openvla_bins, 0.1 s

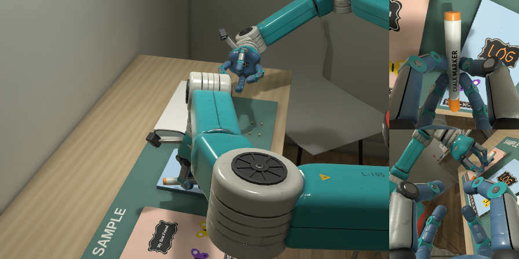R 103 -120 979, -24 56 -80, 0 82 57, 34, tips 0 -24 123, 24 0 123, 0 23 123, -23 0 123. L 2 100 838, -10 76 65, -76 -48 44, 17, tips 0 14 122, 16 0 122, 0 -16 122, -15 0 122. Camera 625, 0 -82 -57

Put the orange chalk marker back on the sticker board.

128 128 128 128 128 128 69 128 128 128 128 128 128 128 128 128 128 128 128 129 132 128 123 141 134 3 128 128 128 128 128 128 128 128 128 128 128 128
